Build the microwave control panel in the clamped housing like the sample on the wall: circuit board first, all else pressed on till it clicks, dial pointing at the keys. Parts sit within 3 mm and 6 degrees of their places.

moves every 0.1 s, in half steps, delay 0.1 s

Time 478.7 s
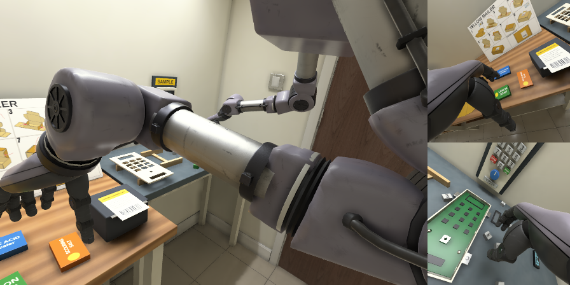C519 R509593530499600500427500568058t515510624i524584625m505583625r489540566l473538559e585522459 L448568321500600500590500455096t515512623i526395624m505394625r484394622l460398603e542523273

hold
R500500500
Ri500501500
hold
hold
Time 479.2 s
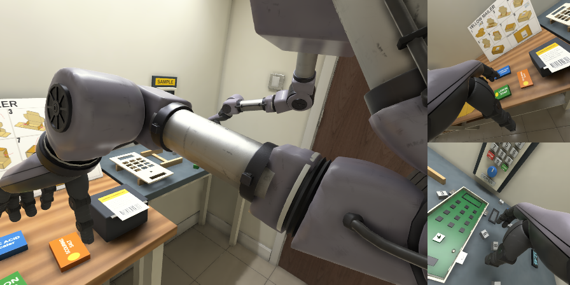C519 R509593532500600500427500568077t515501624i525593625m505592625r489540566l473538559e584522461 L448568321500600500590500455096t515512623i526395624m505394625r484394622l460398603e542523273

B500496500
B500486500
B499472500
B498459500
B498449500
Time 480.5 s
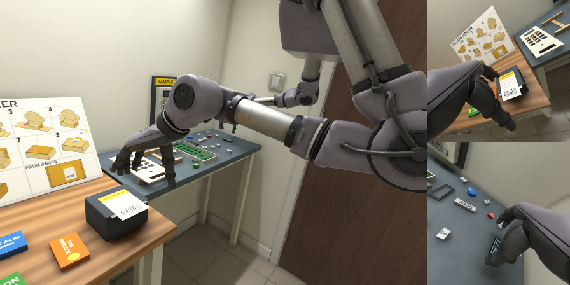C519 R534593577500600500427500569077t515501624i525593625m505592625r489540566l473538559e608522506 L472569366500600500589500455096t515512623i526395624m505394625r484394622l460398603e566523318

hold
hold
hold
hold
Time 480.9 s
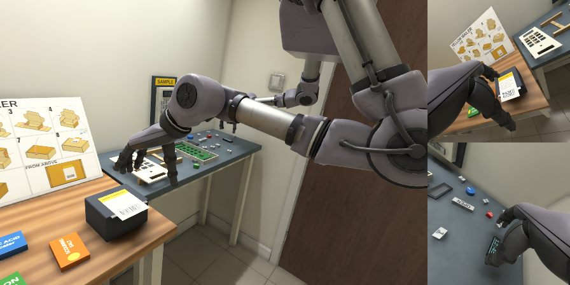C519 R533594576500600500427500569077t515501624i525593625m505592625r489540566l473538559e608522506 L472568365500600500590500455096t515512623i526395624m505394625r484394622l460398603e566523318

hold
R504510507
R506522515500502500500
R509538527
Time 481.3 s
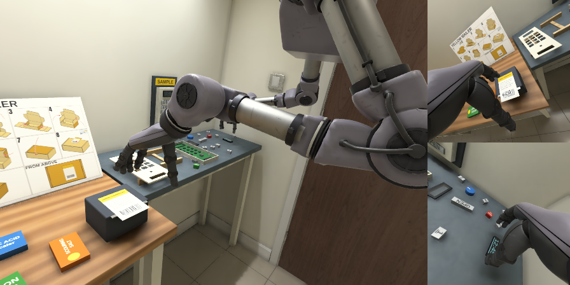C519 R534595578500600500427500569077t515501624i525593625m505592625r489540566l473538559e606522506 L472568366500600500589500455096t515512623i526395624m505394625r484394622l460398603e566523318

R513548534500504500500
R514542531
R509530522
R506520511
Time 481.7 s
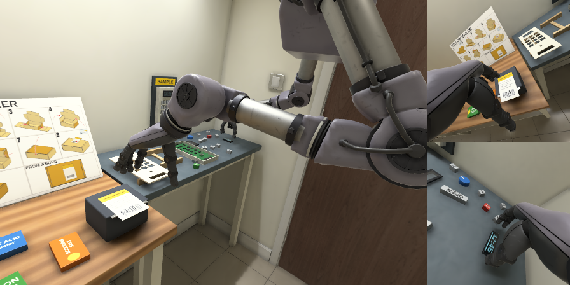C519 R536603583500600500429500570077t515501624i525593625m505592625r489540566l473538559e600524507 L472568366500600500589500455096t515512623i526395624m505394625r484394622l460398603e566523318

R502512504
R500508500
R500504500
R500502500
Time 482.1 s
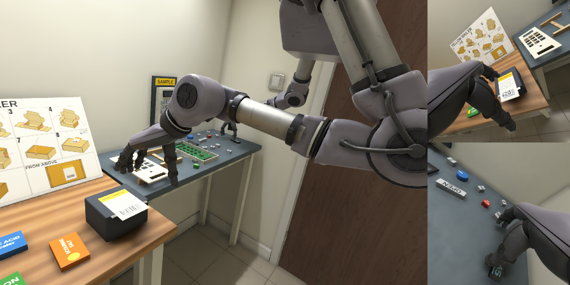C519 R537606585500600500429500570077t515501624i525593625m505592625r489540566l473538559e597525507 L472568366500600500589500455096t515512623i526395624m505394625r484394622l460398603e566523318

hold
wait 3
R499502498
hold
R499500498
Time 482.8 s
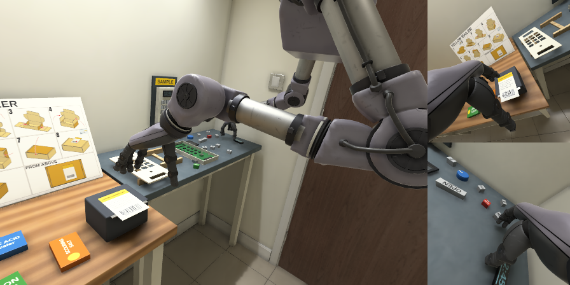C519 R537606584500600500429500570077t515501624i525593625m505592625r489540566l473538559e596525507 L472568366500600500589500455096t515512623i526395624m505394625r484394622l460398603e566523318

hold
hold
R507492501500502500500
R519484501500504500500
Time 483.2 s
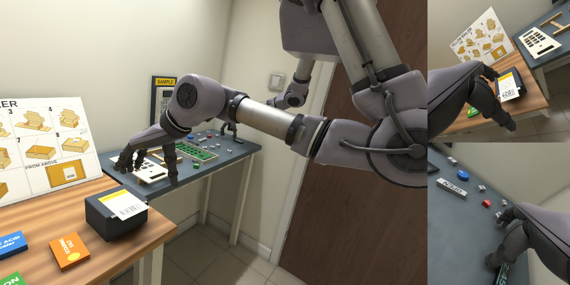C519 R537606584500600500429500570077t515501624i525593625m505592625r489540566l473538559e596525506 L472568366500600500589500455096t515512623i526395624m505394625r484394622l460398603e566523318

R549486503500508500500
R576492507500512500500
R578500506500512500500
R555506505500510500500
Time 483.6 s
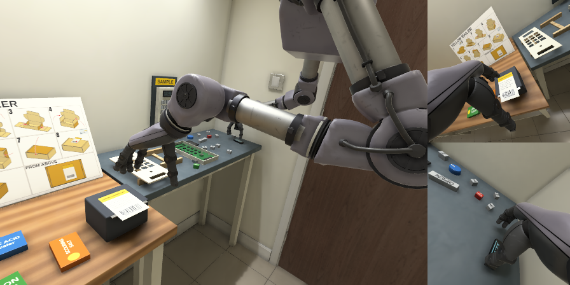C519 R549604585500600500434500575077t515501624i525593625m505592625r489540566l473538559e606522507 L472568366500600500589500455096t515512623i526395624m505394625r484394622l460398603e566523318

R528510501
R509512500
R500508500
R498504501
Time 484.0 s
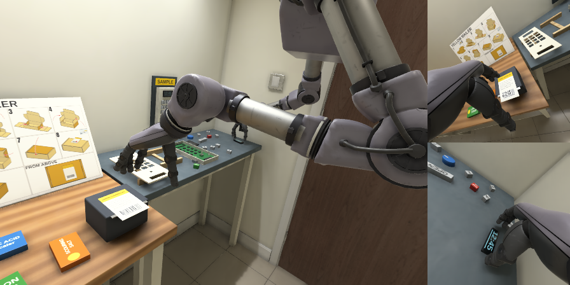C519 R554606586500600500436500577077t515501624i525593625m505592625r489540566l473538559e610520507 L472568366500600500589500455096t515512623i526395624m505394625r484394622l460398603e566523318

hold
R500502500
hold
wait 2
R500508500
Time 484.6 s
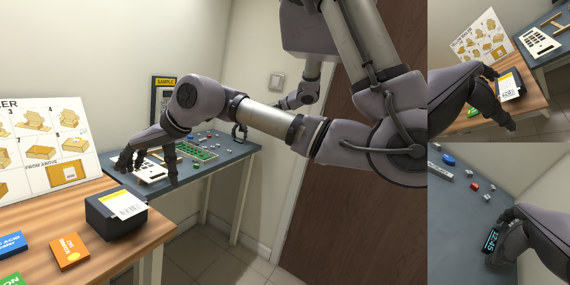C519 R554606586500600500436500577077t515501624i525593625m505592625r489540566l473538559e609520507 L472568366500600500589500455096t515512623i526395624m505394625r484394622l460398603e566523318

R500516500
R500520500
R500520500t500503500i500498500m500498500
R498516501t500506500i499495500m500495500
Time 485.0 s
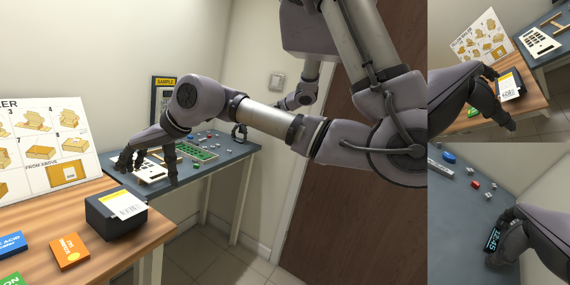C519 R554609586500600500436500577077t515501624i525593625m505592625r489540566l473538559e607522506 L472568366500600500589500455096t515512623i526395624m505394625r484394622l460398603e566523318

R500510500i499491500
Rt500506500i500495500m500495500
Rt500505500i500495500m500495500
Rt500501500i500499500m500495500
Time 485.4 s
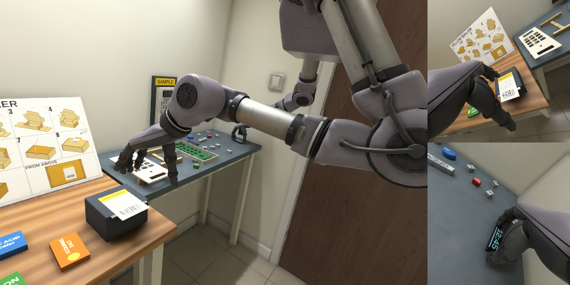C519 R554611586500600500436500577065t515507624i524586625m505587625r489540566l473538559e605523506 L472568366500600500590500455096t515512623i526395624m505394625r484394622l460398603e566523318

Rt500503500i500498500m500499500
Rt501508500i500496500m500498500r500500498l500500498
Rt501510500r500500497
R500498500t501511500i500494500m500496500l500500497
R497480499r500500497
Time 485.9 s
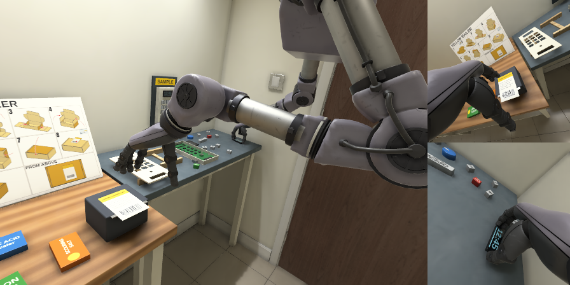C519 R554611586500600500436500577062t515508624i524585625m505586625r489540564l473538558e605523506 L472568366500600500589500455096t515512623i526395624m505394625r484394622l460398603e566523318

R492458493500494500500m500495499r500500497l500500498
R470428473500478500500l500500498
R444412448498460501500r500500497l500500498
R419424427498444501500
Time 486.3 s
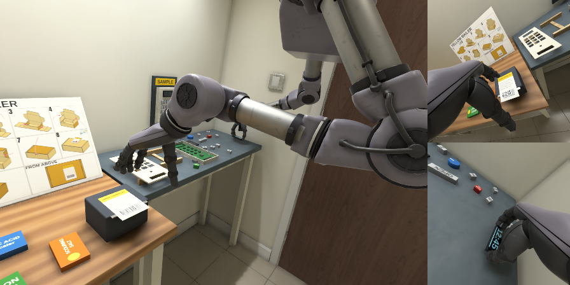C519 R551603583500600500431500573062t515508624i524585625m505585625r489540561l473538556e612519507 L472568366500600500589500455096t515512623i526395624m505394625r484394622l460398603e566523318

R405450414498434501500r500501497l500501498
R402478409498432501500
R401492410498430501500
R402498412498430501500r500501498l500501498
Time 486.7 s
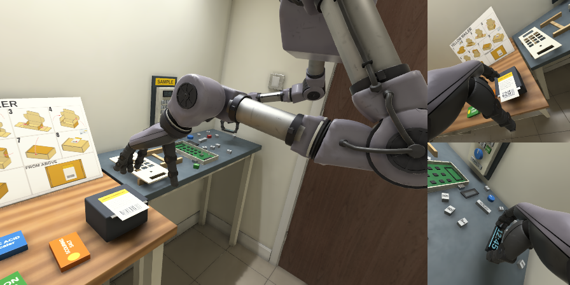C519 R530591564501600501405500530062t515508624i524585625m505585625r488541557l473538553e611518508 L472568366500600500589500455096t515512623i526395624m505394625r484394622l460398603e566523318

R398498409498428501500
R400502413498430501500
R403504415498432501500
R423506432498448501500
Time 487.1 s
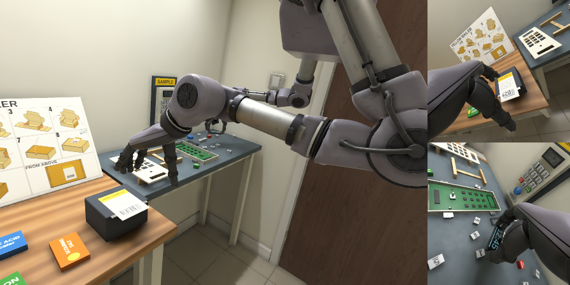C519 R512591547500600501401500484062t515508624i524585625m505585625r488542556l472539551e597527504 L472568366500600500590500455096t515512623i526395624m505394625r484394622l460398603e566523318

R446510454497464499500
R474510475497480499500
hold
hold
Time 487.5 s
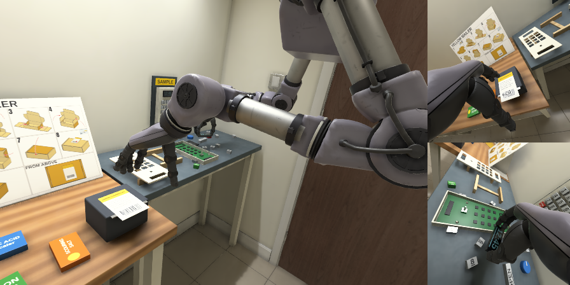C519 R500593536500600500410500456062t515508624i524585625m505585625r488542556l472539551e582531499 L472568366500600500590500455096t515512623i526395624m505394625r484394622l460398603e566523318

hold
B501500500
B510499500
B524496500
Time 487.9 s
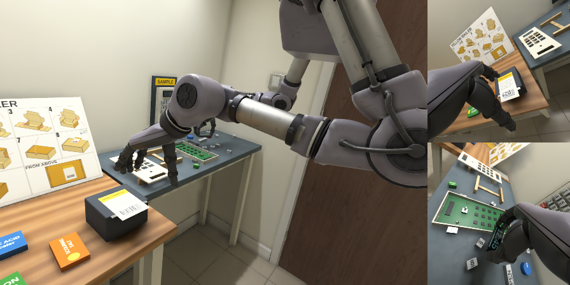C519 R500593536500600500410500456062t515508624i524585625m505585625r488542556l472539551e581531499 L472569366500600500589500455096t515512623i526395624m505394625r484394622l460398603e566523318

B536494500
B539493500
B531494500
B516497500
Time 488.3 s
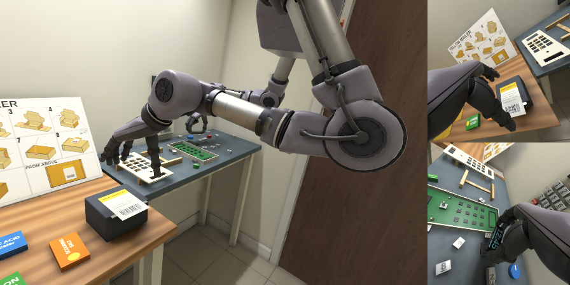C519 R486593547500600500410500456062t515508624i524585625m505585625r488542556l472539551e568531509 L458568376500600500589500455096t515512623i526395624m505394625r484394622l460398603e553523328

hold
hold
hold
hold
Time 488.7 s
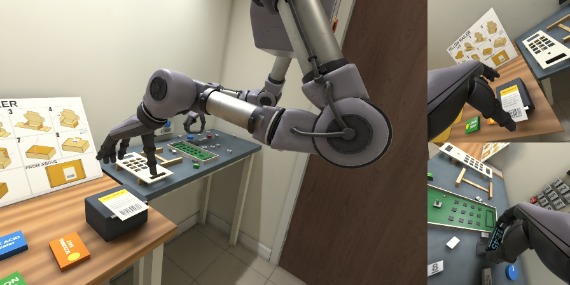C519 R486593547500600500410500456062t515508624i524585625m505585625r488542556l472539551e568531509 L458568376500600500589500455096t515512623i526395624m505394625r484394622l460398603e552523328

hold
hold
R484510486500488500500
R465522468500474500500
R437538445500458500500t500509500m500496500r500501500l500501499
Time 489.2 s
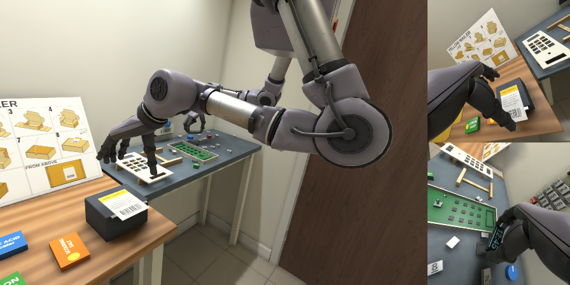C519 R485594546500600500412500453062t515508624i524585625m505585625r488542556l472539551e566532509 L458569376500600500589500455096t515512623i526395624m505394625r484394622l460398603e552523328

R423548432500448500500
R430540440500454500500
R453526457502466499500
R478516480502482499500
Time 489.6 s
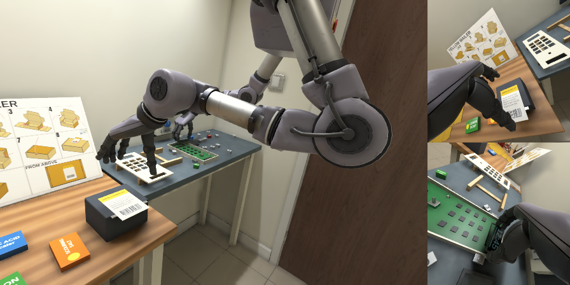C519 R471603533500600499432499427062t514508624i524585625m505585625r488543556l472540550e542531503 L458568376500600500590500455096t515512623i526395624m505394625r484394622l460398603e552523329

R494512492
R500508500
R500506500
hold
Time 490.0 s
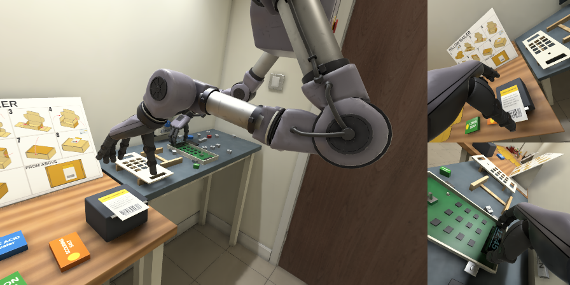C519 R468606530500600500438500422062t514508624i524585625m505585625r488543556l472540550e536529502 L458568376500600500589500455096t515512623i526395624m505394625r484394622l460398603e552523328

hold
hold
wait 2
R502504499501500502500
R502506499502502504500
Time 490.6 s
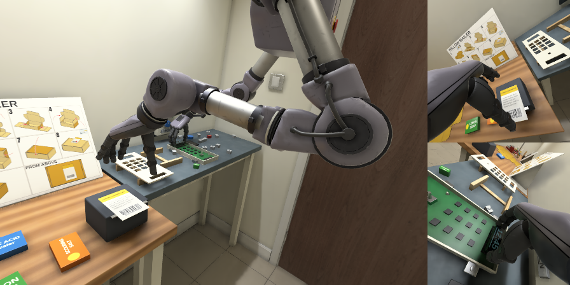C519 R468606530500600500438500422062t514508624i524585625m505585625r488543556l472540550e536529502 L458568376500600500589500455096t515512623i526395624m505394625r484394622l460398603e552523328

R502506499
R502504499t501507500i500496500m500497500
R500504500t500502500i500499500m500499500
R500504500t500499500i500501500m500501500
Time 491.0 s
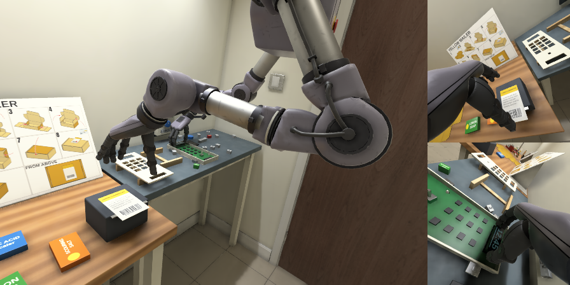C519 R468607530499600501437500422062t514508624i524585625m505585626r488543556l472540550e537530501 L458568376500600500589500455096t515512623i526395624m505394625r484394622l460398603e552523328

R498504501
R500504500t500499500i500501500m500501500
Rt500499500i500501500m500501500
Rt500497500i500503500m500503500
